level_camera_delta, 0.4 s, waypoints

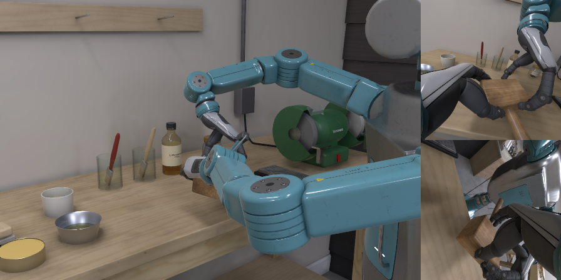R 27 350 1126, -20 94 -29, 91 6 -41, 74, tips 15 2 124, 21 91 125, 4 91 126. L 1 364 1078, 31 58 75, 90 7 -43, 68, tips 12 -5 124, 21 -88 125, 4 -89 125. Camera 1373, 0 24 97, 100 0 0

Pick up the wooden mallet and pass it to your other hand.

R500500500500500500514t500494500i500507500m500507500 L501498500500500500485t508458492i499527497m500514498
